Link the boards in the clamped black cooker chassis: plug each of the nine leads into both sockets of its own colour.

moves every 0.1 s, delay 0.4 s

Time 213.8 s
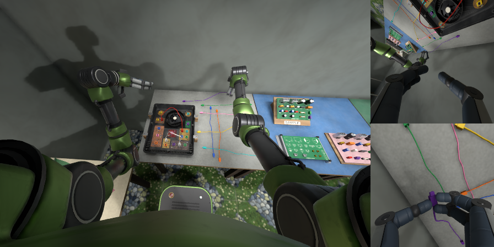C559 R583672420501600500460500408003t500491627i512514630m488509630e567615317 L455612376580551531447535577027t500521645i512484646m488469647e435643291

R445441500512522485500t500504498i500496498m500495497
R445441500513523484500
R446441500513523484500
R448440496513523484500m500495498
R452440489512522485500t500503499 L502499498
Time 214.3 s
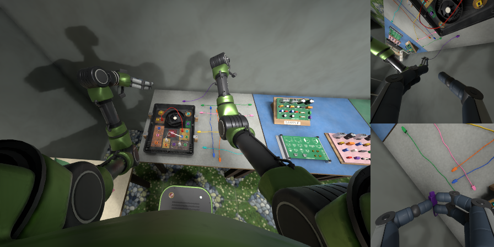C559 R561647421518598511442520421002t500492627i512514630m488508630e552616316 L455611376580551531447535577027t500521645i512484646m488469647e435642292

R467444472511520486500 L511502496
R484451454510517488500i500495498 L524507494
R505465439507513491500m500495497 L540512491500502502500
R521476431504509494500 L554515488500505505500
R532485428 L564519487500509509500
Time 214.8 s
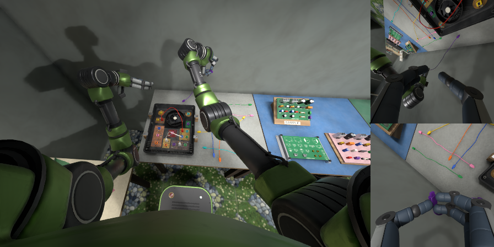C559 R539622419544588519427547450002t500492627i512514630m488508631e532603320 L455612376580551531447535577027t500521645i512484646m488469647e436642291

R535489427500503498500 L570521486501513512500
R536490426 L573523486501517515500
R536490426 L574523485501519517500
R536490427 L574525486501520519500
R536490428 L574527486500521520500
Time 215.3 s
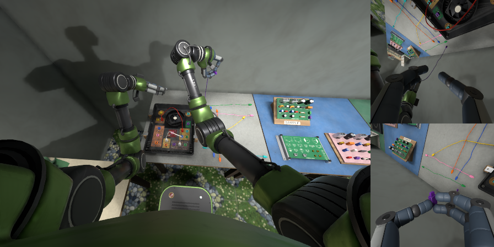C558 R541609398555581519426558466001t500492627i512514631m488508631e528616311 L472617373579555528449533579027t500521645i512484646m488469647e444645288

R534490434 L571532487500522521500
R530491441 L569537489501522521500
R524493454 L564544491501522520500
R517495466 L560550492501521519500
R510497479 L556554494501518517500
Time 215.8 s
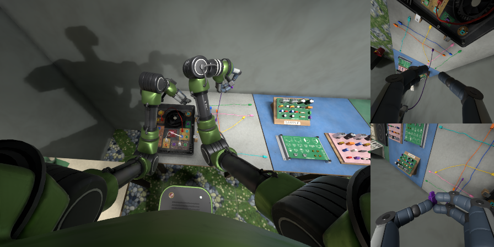C558 R555605368556581519426559467001t500492627i512514631m488508631e535633296 L502628368567574508466522591027t500521645i512484646m488469647e458645288

Rt500502500i500497498m500496498 L553556495501516514500
L547554496501512511500
L541549496501508507500
L532539496
L523528497
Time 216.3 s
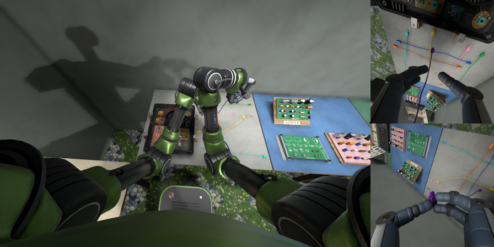C558 R564602350556581518426559466001t500492627i512514631m488508631e538639289 L528648364542590490491515598027t500521645i512484646m488469647e471642289

L513516498500500500500
hold
hold
hold
hold
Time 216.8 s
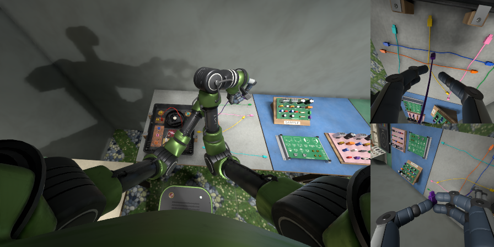C558 R565602349556581518427559466002t500492627i512514631m488508631e538639288 L545667363531594486501514599027t500521645i512484646m488469647e478640287

hold
hold
hold
hold
hold
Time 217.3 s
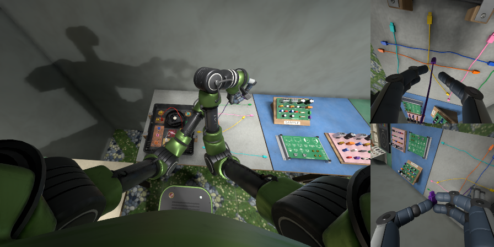C558 R565602349556581518427559466002t500492627i512514631m488508631e538639288 L547669363531594486501514599027t500521645i512484646m488469647e479640287

hold
hold
hold
hold
hold
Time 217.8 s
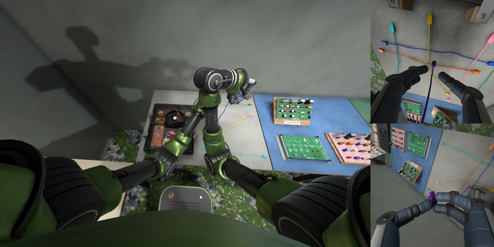C558 R565602349556581518427559466002t500492627i512514631m488508631e538639288 L547669363531594486501514599027t500521645i512484646m488469647e479640287

hold
hold
hold
hold
hold
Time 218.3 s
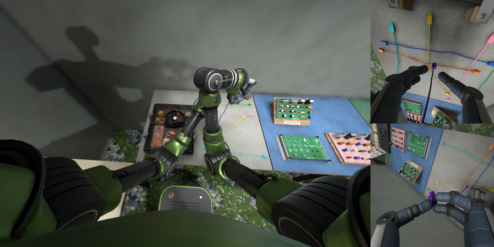C558 R565602349556581518427559466002t500492627i512514631m488508631e538639288 L546669363531594486501514599027t500521645i512484646m488469647e479640287

hold
hold
hold
hold
hold
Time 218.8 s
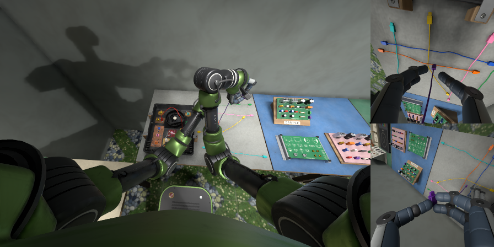C558 R565602349556581518427559466002t500492627i512514631m488508631e538639288 L547669363531594486501514599027t500521645i512484646m488469647e479640287

hold
hold
hold
hold
hold
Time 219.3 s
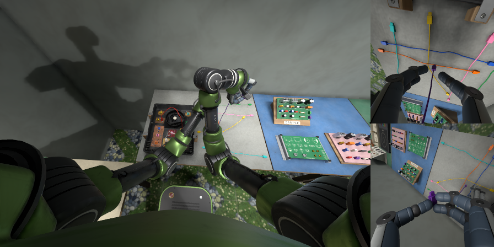C558 R565602349556581518427559466002t500492627i512514631m488508631e538639288 L547669363531594486501514599027t500521645i512484646m488469647e479640287

hold
hold
R505509496501500500500 L502500498
R513518492502500501500 L506502497
R528525485 L510503495
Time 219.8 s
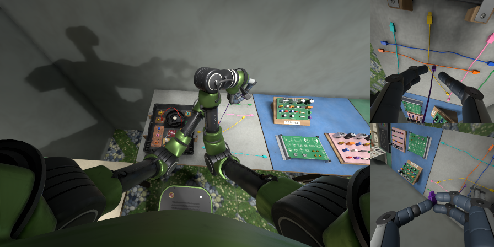C558 R565602349556581518427559466002t500492627i512514631m488508631e538639288 L547669363531594486501514599027t500521645i512484646m488469647e479640287

R540525479503500502500 L512504493
R547521477504500502500 L513505493
R547515477504500502500 L512505493
R539510481 L509504495
R529506486502500501500 L506502496
R516503491
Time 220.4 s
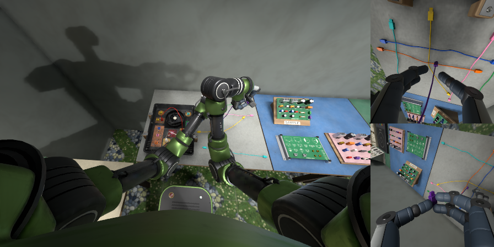C558 R573610345555581519426559467002t500492627i512514631m488508631e545645281 L549670362531594486501514599027t500521645i512484646m488469647e480640287

R507500495 L501500498
hold
hold
hold
hold
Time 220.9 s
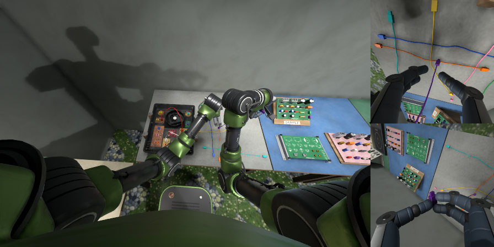C558 R587614339553582523424558469002t500492627i512514631m488508631e553650271 L553672360531594486501514599027t500521645i512484646m488469647e481639287

L501507499502495499500
L503515499504489498500
L504522498508481498500
L505523498511474497500
L506524498512469497500
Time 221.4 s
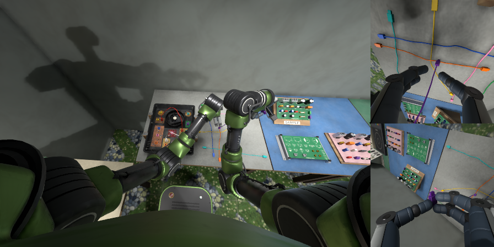C558 R589614338553581523424558470002t500492627i512514631m488508631e553650271 L553672360531594486501514599027t500521645i512484646m488469647e481639286

L508524499513468496500
L511526500511473497500
L514526501509479497500
L516522502
L516515502502494499500
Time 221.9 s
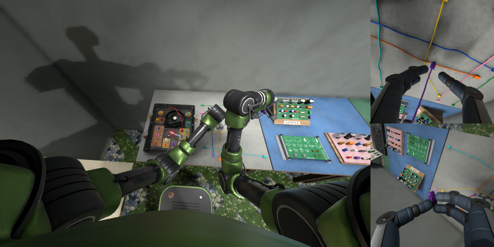C558 R589614338553581523424558470002t500492627i512514631m488508631e553650271 L555681360535594506473504596027t500521645i512484646m488469647e480643280

L511508502
hold
hold
hold
hold
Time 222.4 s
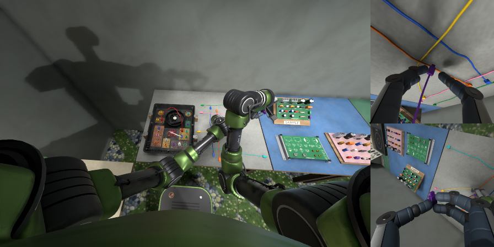C558 R589615338553581523424558470002t500492627i512514631m488508631e553650271 L560690361534591526448495585027t500521645i512484646m488469647e485642277

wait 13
L498498499502498499500
L497498499502497499500
hold
L498498499
hold
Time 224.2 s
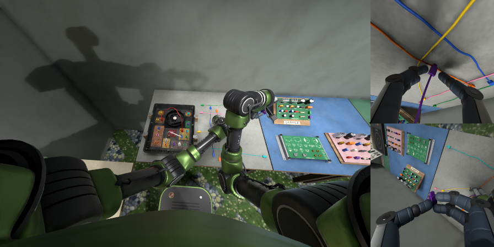C558 R589615338553581523424558470002t500492627i512514631m488508631e553650271 L563692362533591526447495585027t500521645i512484646m488469647e486641278

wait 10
Lt500487500i500514497m500513500
Lt500481497i500522490m500520496
Li500522489m500523493
Lt500482493i500521488m500522492
Lt500478490i500521488m500519492
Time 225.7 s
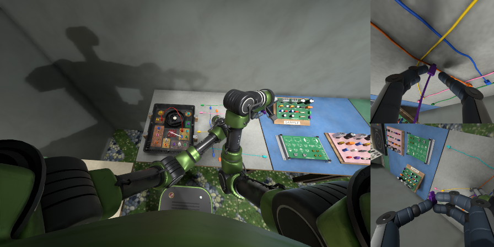C558 R589615338553581523424558470002t500492627i512514631m488508631e553650271 L562691362533590528445494583027t500521645i512484646m488469647e485642277

Li500521488m500514495
hold
Lt500480491i500523487
hold
hold
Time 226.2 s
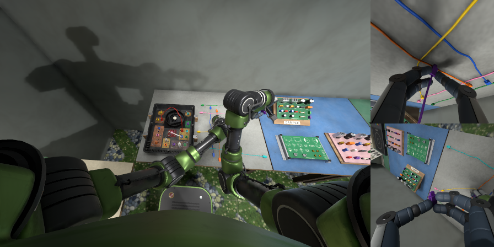C558 R589615338553581523424558470002t500492627i512514631m488508631e553650271 L562691362533590528445494583001t500512646i512491644m488497640e485642277

hold
hold
hold
hold
hold
hold
